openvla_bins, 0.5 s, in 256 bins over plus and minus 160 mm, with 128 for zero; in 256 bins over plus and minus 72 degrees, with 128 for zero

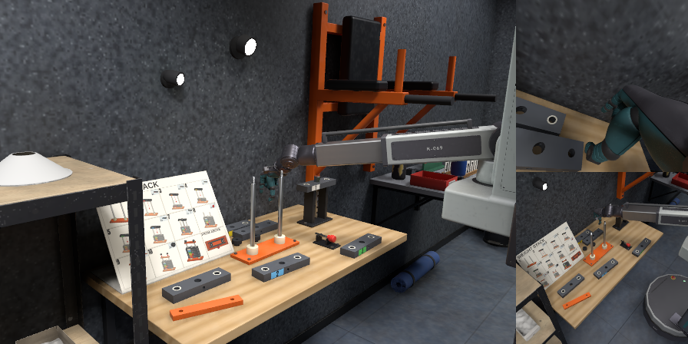R 31 88 1689, -12 92 37, -44 -38 81, 37, tips 15 8 122, 15 85 123, 6 36 87, -9 32 79, -18 32 70. Base. Camera 586, 2 -98 -21

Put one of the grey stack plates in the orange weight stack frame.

126 171 153 130 129 135 96 128 129 128 128 127 128 128 128 128 128 128 128 128 128 128 128 128 128
